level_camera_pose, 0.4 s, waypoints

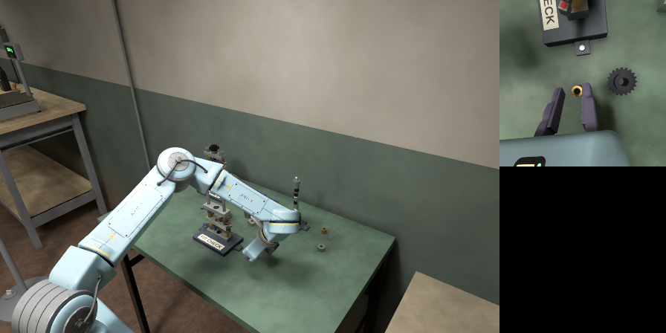R -24 733 815, -46 82 34, 58 -1 81, 28. Base. Camera 767, -2 47 88, 100 5 0
R494683454454582534558499581028 B500500500

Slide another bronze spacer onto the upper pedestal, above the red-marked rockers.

R494688454454582534558499581028
